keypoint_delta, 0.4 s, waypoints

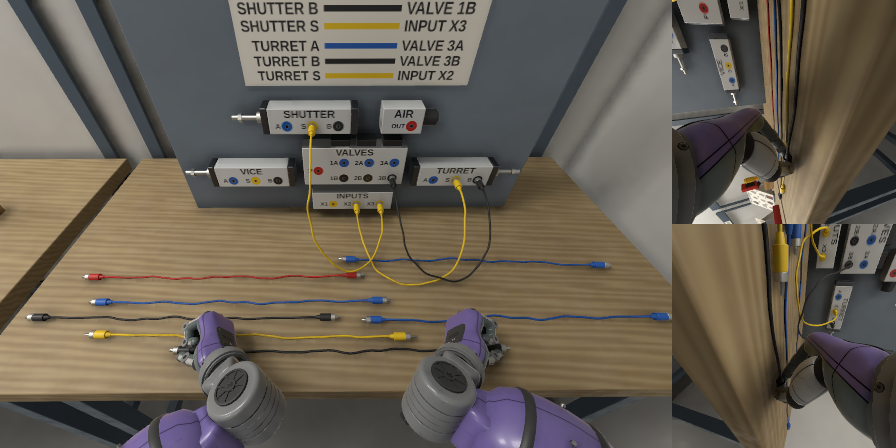R 269 516 221, 83 56 3, -3 -2 100, 0, tips 15 36 124, 16 59 126, 7 44 69, -10 40 61. L -253 514 216, -83 55 3, -3 2 -100, 0, tips 15 -38 125, 17 -60 127, 6 -44 69, -10 -40 61. Base. Head 0 45. Camera 527, 0 70 71, 100 0 0

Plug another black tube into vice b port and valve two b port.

R500497498499501502499501502t502513495i503481493m500500497r500500497 L500498499502502500502502500t502484494i502520493m500500496r500499496 B500500500
